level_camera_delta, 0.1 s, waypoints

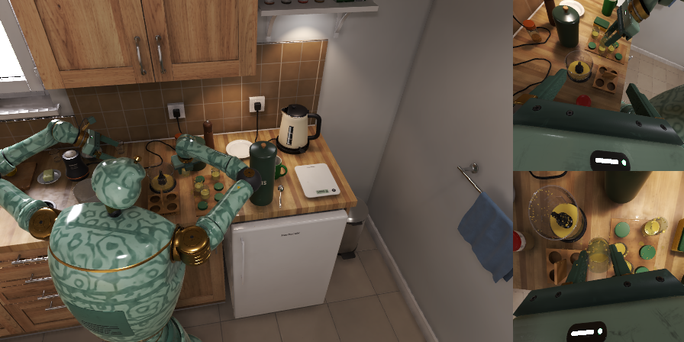R -284 1069 1195, -16 91 37, 89 -2 45, 39. L -542 936 1146, 75 62 21, 31 -5 -95, 110. Base. Camera 1215, 2 67 74, 100 -2 0

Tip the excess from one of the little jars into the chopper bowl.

R530500474492499496490 L501499500500500500500 B500501500
